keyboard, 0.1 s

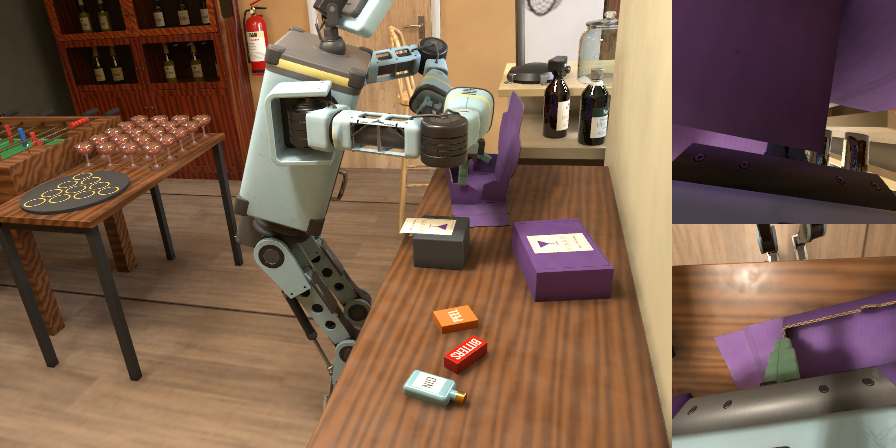R 276 601 1468, -11 99 2, 12 0 99, 0. L 385 621 1673, 81 57 -11, 13 1 99, 2. Base. Camera 675, -4 43 90, 100 10 0

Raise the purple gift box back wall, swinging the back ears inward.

R> r2 w1 L> a2 f1 l3 x2
